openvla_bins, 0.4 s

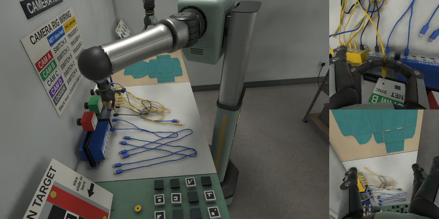R -89 -513 1389, 6 79 61, 100 -3 -6, 126, tips 0 -76 145, 23 102 129, 0 74 147, -23 102 129. L -281 -21 1077, 7 58 81, -1 82 -58, 0, tips 0 10 129, 23 -87 140, 0 -7 131, -23 -87 140. Base. Camera 791, -5 -78 -62

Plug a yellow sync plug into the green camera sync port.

128 128 128 128 128 128 255 128 128 128 128 128 128 128 128 128 128 128 128 121 127 126 128 128 128 0 128 128 128 128 128 128 128 128 128 128 128 128 128 128 128
